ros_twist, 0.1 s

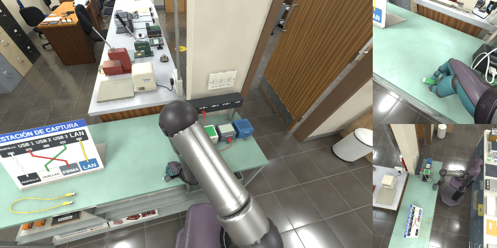R 308 314 864, -20 35 -92, 87 50 0, 3, tips 16 33 124, 18 59 125, 7 43 71, -10 40 63, -21 40 56. Base. Camera 17 168 1684, 63 10 -77, 16 -99 0

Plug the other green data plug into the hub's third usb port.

twist: {linear: {x: 0.000, y: 0.000, z: 0.000}, angular: {x: 0.00, y: 0.00, z: 0.00}}
gripper: {position: 0.000}
thumb: {thumb_x: 0.000, thumb_y: 0.000, thumb_z: 0.000}
index: {index_x: 0.000, index_y: 0.000, index_z: 0.000}
middle: {middle_x: 0.000, middle_y: 0.000, middle_z: -0.010}
ring: {ring_x: 0.000, ring_y: 0.000, ring_z: 0.000}
little: {little_x: 0.000, little_y: 0.000, little_z: 0.000}
cmd_vel: {linear: {x: 0.000, y: 0.000}, angular: {z: 0.00}}
